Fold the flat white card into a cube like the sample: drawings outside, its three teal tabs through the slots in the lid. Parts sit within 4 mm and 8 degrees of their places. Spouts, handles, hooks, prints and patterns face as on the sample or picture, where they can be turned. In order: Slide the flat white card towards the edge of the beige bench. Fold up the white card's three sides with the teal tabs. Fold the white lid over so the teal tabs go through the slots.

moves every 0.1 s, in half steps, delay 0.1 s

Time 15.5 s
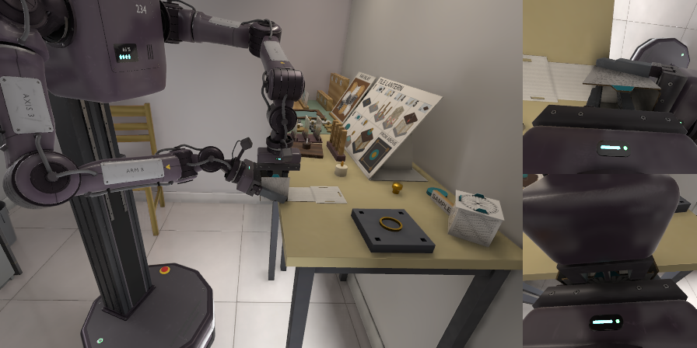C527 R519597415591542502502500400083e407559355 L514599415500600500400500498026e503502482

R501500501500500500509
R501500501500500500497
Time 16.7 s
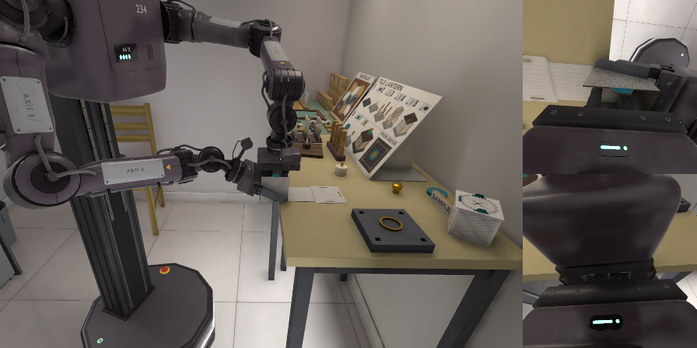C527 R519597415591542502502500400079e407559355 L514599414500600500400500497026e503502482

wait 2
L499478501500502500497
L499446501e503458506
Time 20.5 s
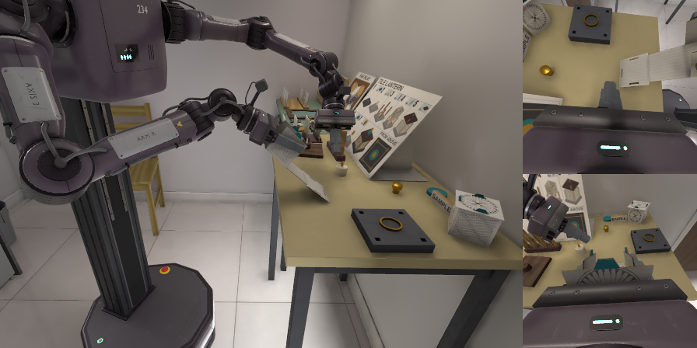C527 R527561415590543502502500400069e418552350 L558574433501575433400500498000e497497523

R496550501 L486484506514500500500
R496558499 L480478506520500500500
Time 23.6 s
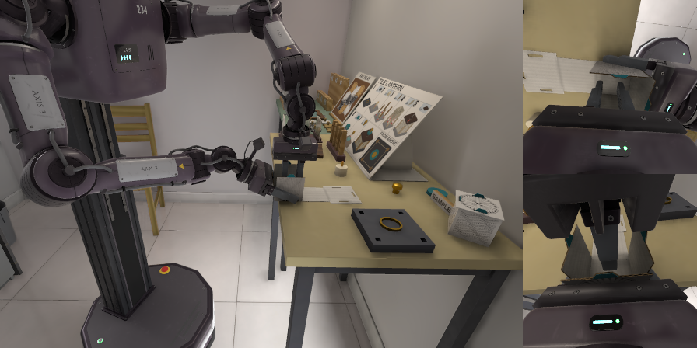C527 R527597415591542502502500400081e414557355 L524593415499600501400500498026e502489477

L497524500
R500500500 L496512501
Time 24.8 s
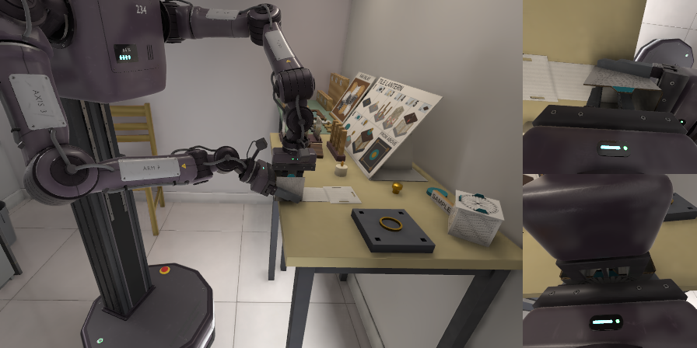C527 R529597415591542502502500400080e415557356 L524599415500600500400500498026e502492476

hold
hold
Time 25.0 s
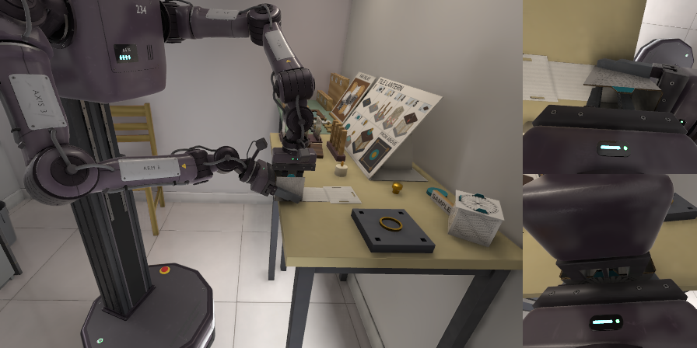C527 R529597415591542502502500400080e415557356 L524599415500600500400500497026e502492476

hold
hold
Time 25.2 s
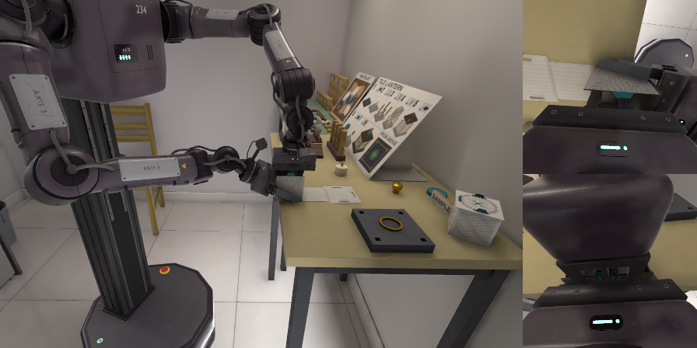C527 R529597415591542502502500400076e415557356 L524599415500600500400500497026e502492476

hold
R500500500500500500496 L499478501500500500497
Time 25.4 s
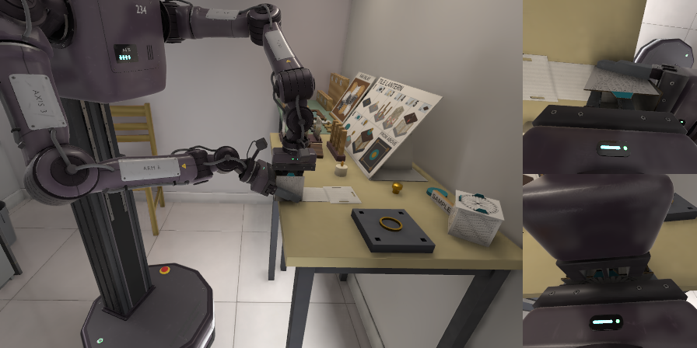C527 R529597415591542502502500400076e415557356 L524599415500600500400500497026e502492476

R500500500500500500509 L499448501
L503416500497500500500
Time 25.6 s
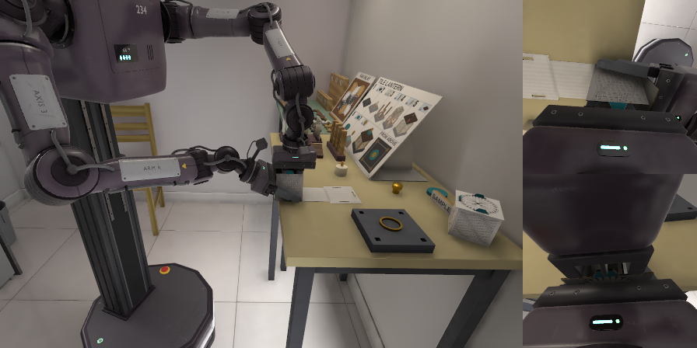C527 R529597415591542502502500400076e415557356 L524595415500600500400500498026e502491477

L506404503492500500500
L518410515483500500497
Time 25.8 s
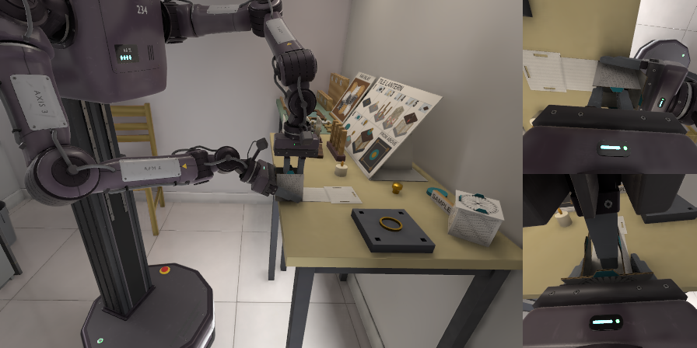C527 R529597415591542502502500400076e415557356 L525586415500600498400500498023e502486479

L534424528476500501500
L554446542469500500497
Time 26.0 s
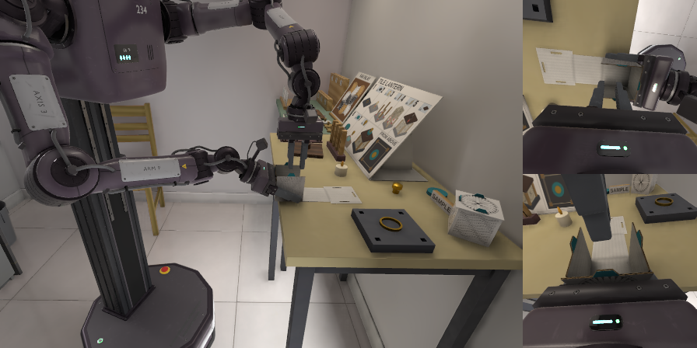C527 R529597415591542502502500400076e415557356 L527577417500600491400500498020e503481486

R497496503 L569466555465500499500
R497480503 L575484561463500500497e486514596
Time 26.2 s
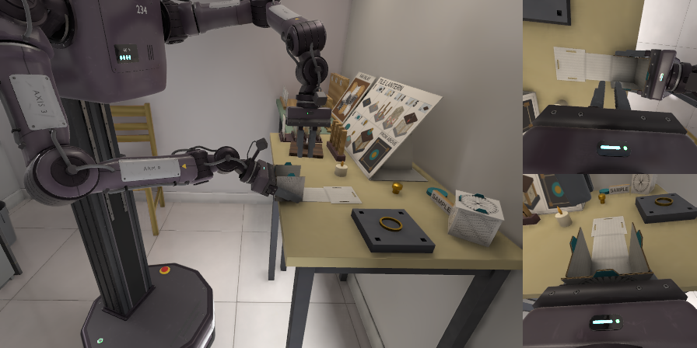C527 R529597415591542502502500400077e415557356 L534571422500598478400500498017e502480498

R499456501 L575496555463500500500
R499426499500500500500 L569504538463500500497
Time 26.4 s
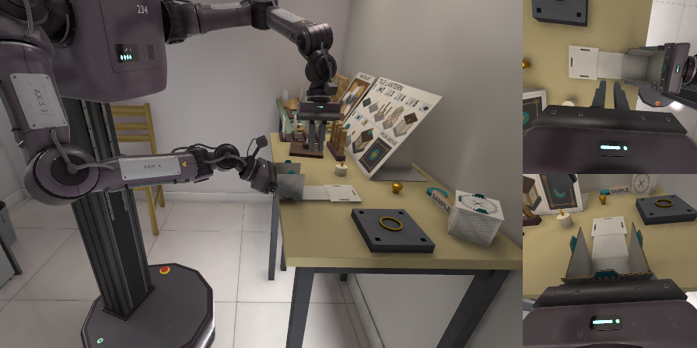C527 R529594416591542502502500400077e415557355 L543570429500594465400499498014e501481509

R499404496 L561508521465500499500
R500394497 L550512510466500497497
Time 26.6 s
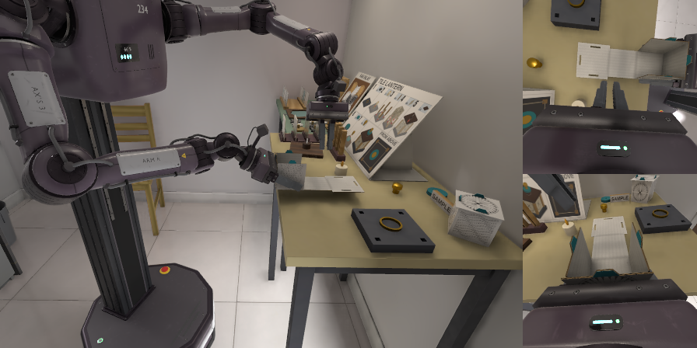C527 R529585416591542502502500400077e416555354 L551571432500588452400499498011e499484516

R499398499 L537514503469500497500
R497416500 L524510499476498499497
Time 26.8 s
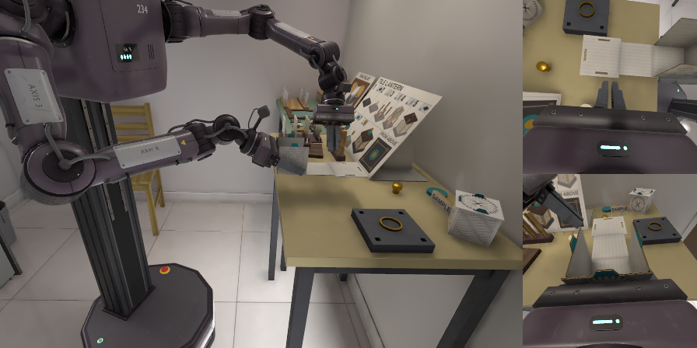C527 R529574415591542502502500400077e417553351 L556573433501581442400499498006e498489519

R497434500 L516508499483498500500
R496460499 L506502497490500499500
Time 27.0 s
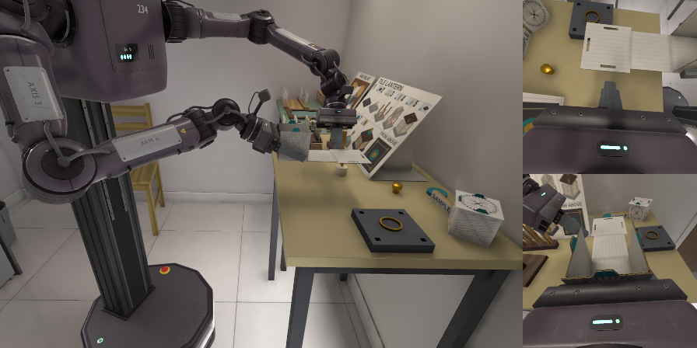C527 R529565415590543502502500400077e419552350 L559574433501576435400499498000e498492520

R497480497e500506506 L500500497
Re497508508 L497498497
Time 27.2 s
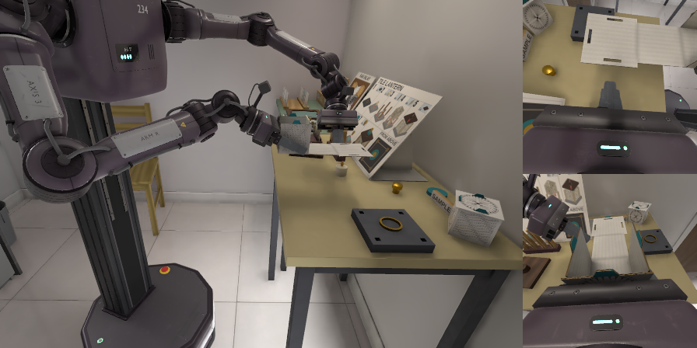C527 R529562415591542502502500400077e419551350 L560574433501574433400500498000e498494521

hold
hold
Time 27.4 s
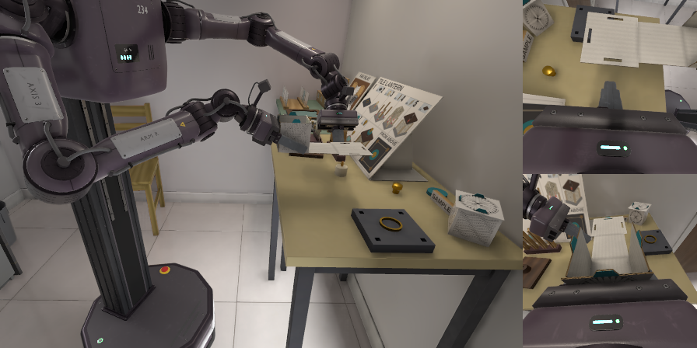C527 R529561415591542502502500400077e419552350 L560574433501574433400500498000e498494521

hold
L496496479
R496498499 L497490458
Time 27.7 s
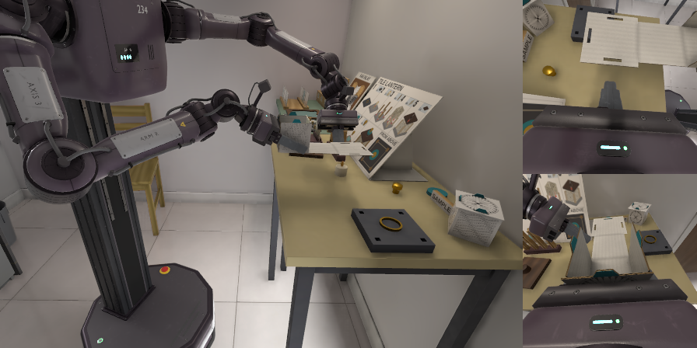C527 R529561415591542502502500400077e419552350 L560574433501574433400500498000e498494521

R496498499 L498480453
R496500499 L500474460
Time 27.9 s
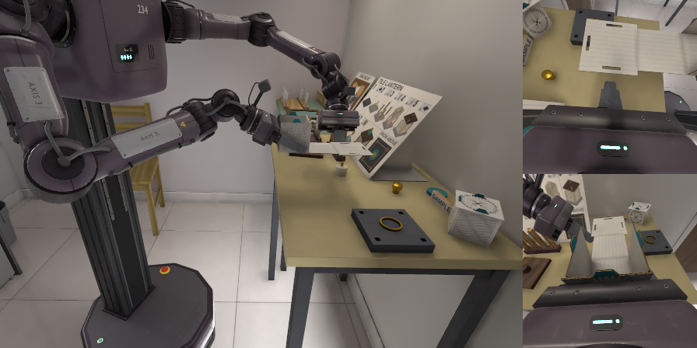C527 R529561416591542502502500400077e419552350 L560574429501574433400500498000e499494518

R497512500 L499466476
R500526500 L497464492
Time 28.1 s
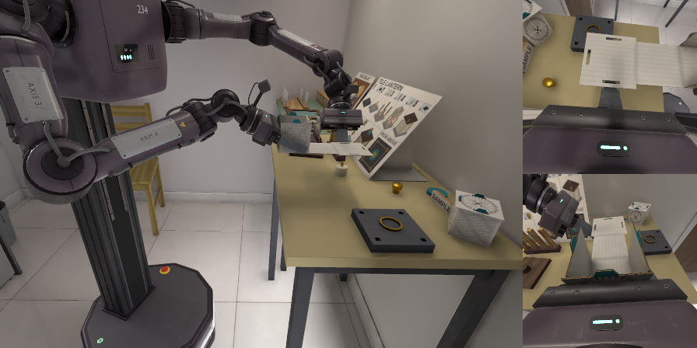C527 R529561415591542502502500400077e419552350 L560571424501574433400500498000e500493516

R501542501500498500500 L492468497
R503552503 L483476497
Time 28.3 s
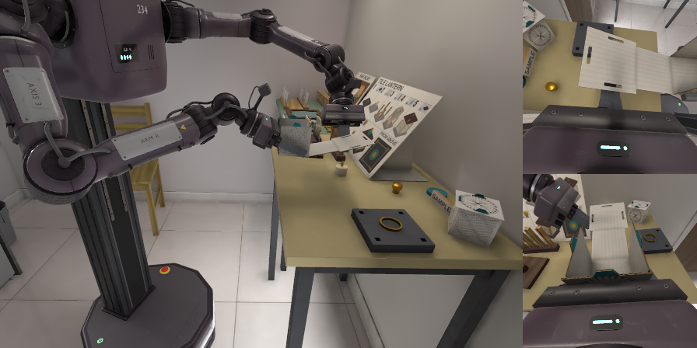C527 R530564415591542502502500400077e419552350 L560567423501574433400500498000e500492516

R504556501 L475478497
R506554500 L467480499
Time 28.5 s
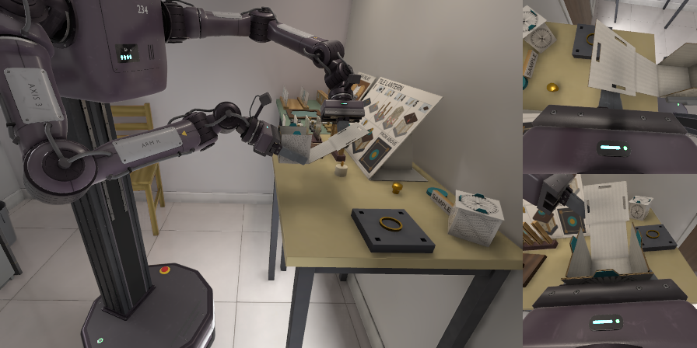C527 R530570415591542502503500400077e418553351 L559565423501574433400500498000e499491517

R507554499 L460484497
R508552500 L456490496
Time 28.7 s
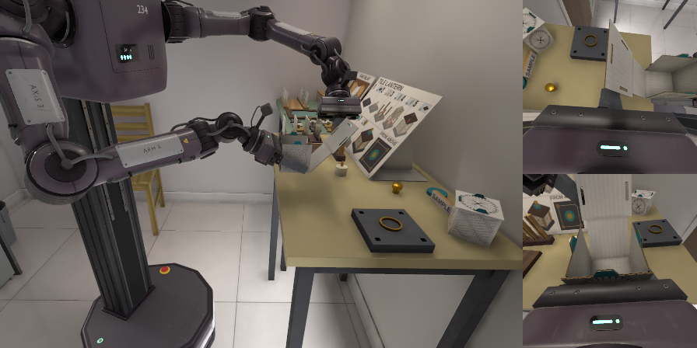C527 R531576415591542503503500400077e418554352 L556563423501574433400500498000e498490519

R508548500 L450498493
R508546500 L448502493
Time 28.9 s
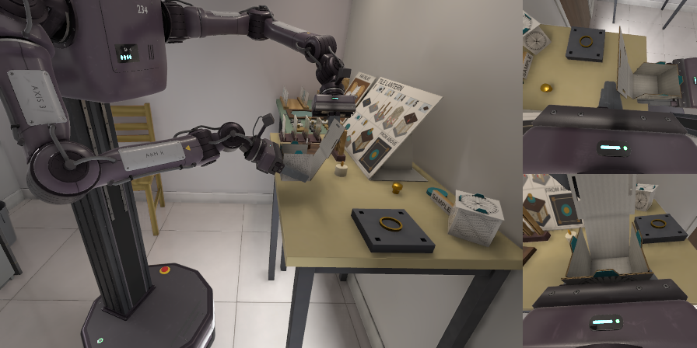C527 R533582416591542503503500400077e418554353 L551562423502574433400500498000e497489522

R508542500 L450508493
R506536500 L456512490500500500500
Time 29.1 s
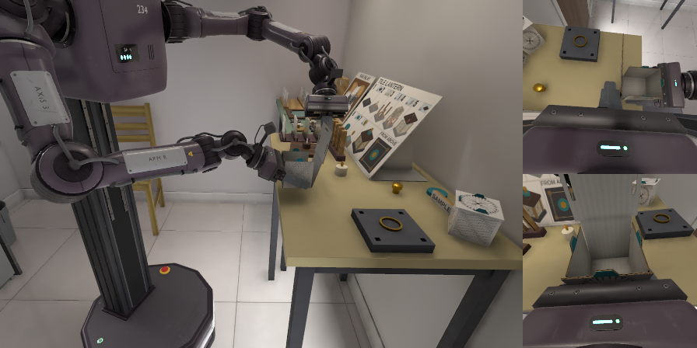C527 R534587416591542503503500400077e418555355 L546562422501574433400500498000e496490525

R506526497 L459522490
R506520497 L462528490
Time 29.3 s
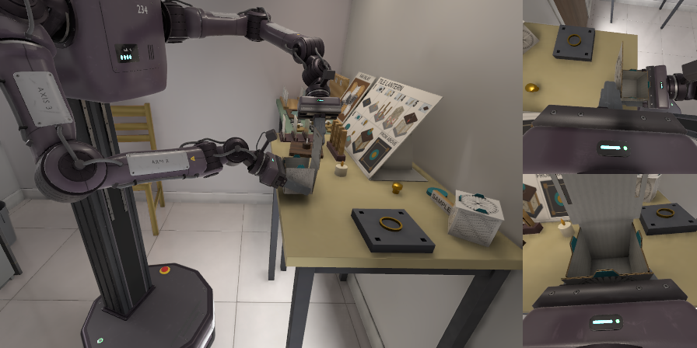C527 R535592416591542503503500400077e419556357 L541564421502574433400500497000e495491526

R504514499 L467530490
R501510501 L475526489
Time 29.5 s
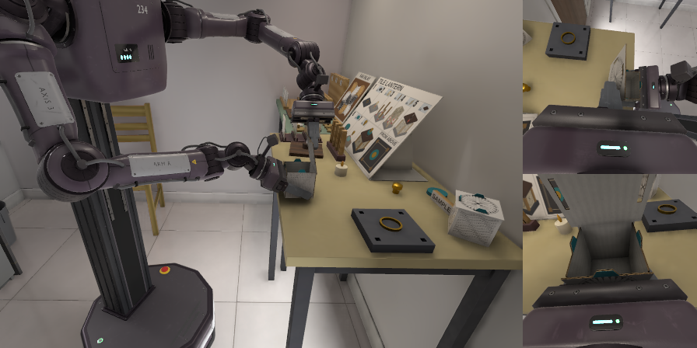C527 R536595415590542503503500400077e419556357 L537567420502574433400500497000e495492527

R500508500 L480524489e507502487
R499504499 L484520490e507500487
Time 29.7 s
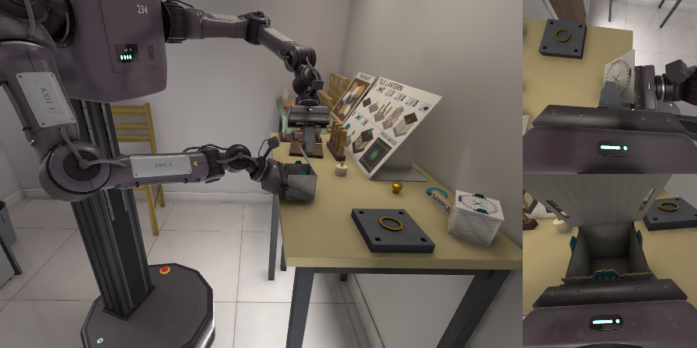C527 R536596416591542503503500400077e419556358 L535570419501574433400500497000e495493527

R499500499 L487514493e503508492
L492510497
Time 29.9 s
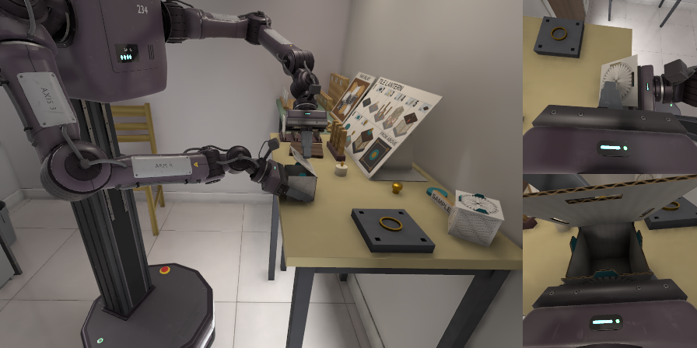C527 R536597416591542503503500400077e419556358 L533572418501574433400500498000e495493526

L496506499
hold
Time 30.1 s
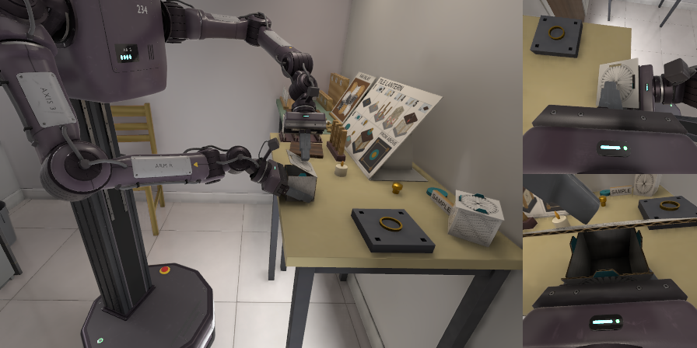C527 R536597416591542503503500400076e419556358 L533573418501574433400500498000e495494526

hold
hold
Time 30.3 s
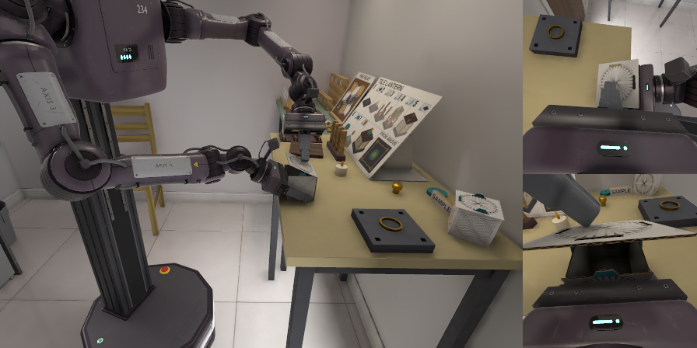C527 R536597416591542503503500400076e419556358 L532574418501574433400500498000e495494526

R497500500500500500510
R497500500500500500506 L497496500499500499500
hold
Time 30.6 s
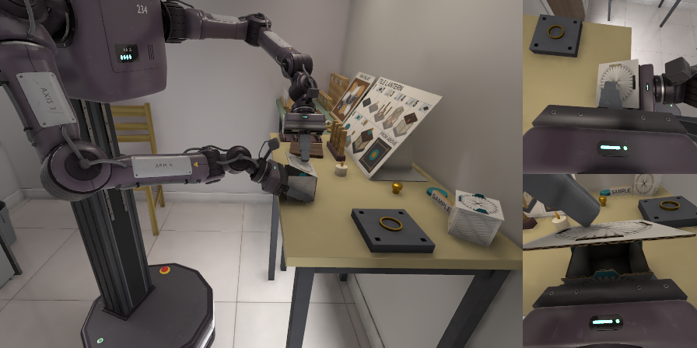C527 R536597416591542503503500400076e419556358 L532574418501574433400500498000e495494526

hold
L499500499
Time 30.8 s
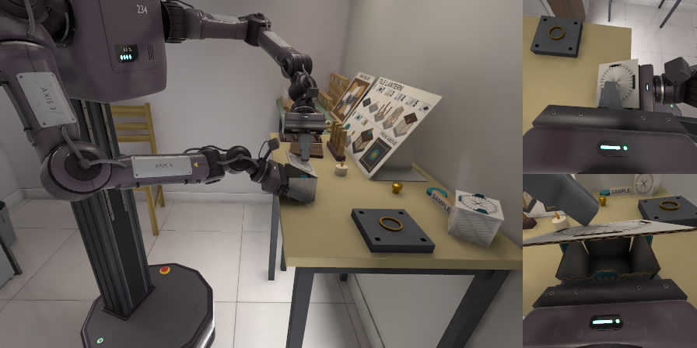C527 R536597416591542503503500400086e419556358 L532574418502574433400500498000e495494526

R499500499500500500494
hold
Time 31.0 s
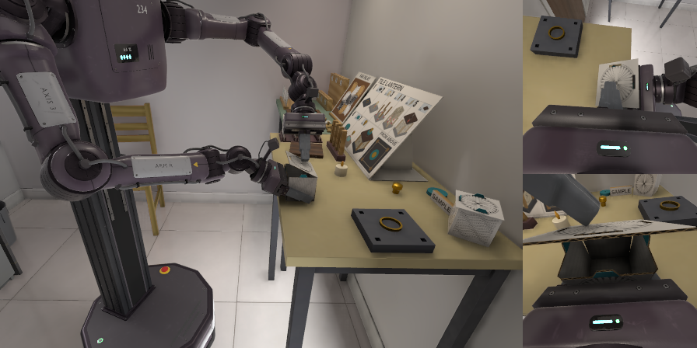C527 R536597416591542503503500400082e419556358 L533574418502574433400500498000e495495526

L496502499503500500500
L494504500
